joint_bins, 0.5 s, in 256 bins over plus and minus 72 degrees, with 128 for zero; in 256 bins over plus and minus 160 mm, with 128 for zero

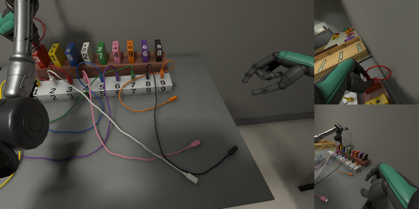R joints 74 111 -72 122 151 -38 -35, 419 -307 144, 3 58 -82, 91 32 27, 13, tips 15 27 124, 15 67 125, 6 44 74, -10 40 66, -21 39 60. L joints 74 0 0 58 -39 -99 80, 711 334 135, 28 3 -96, -2 -100 -4, 0, tips 17 -37 124, 16 -56 126, 7 -45 63, -10 -43 56, -22 -42 51. Torso joints 179. Base. Head -8 40. Camera 172 -12 416, 61 -11 -79, -14 -99 3

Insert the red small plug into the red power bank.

128 128 128 128 128 128 128 34 128 128 128 128 128 128 128 128 128 128 128 128 128 128 128 129 128 128 125 128 129 129 0 128 133 130 128 124 130 128 128 128 128 128 128 128 128 128 128 128 128 128 128 128
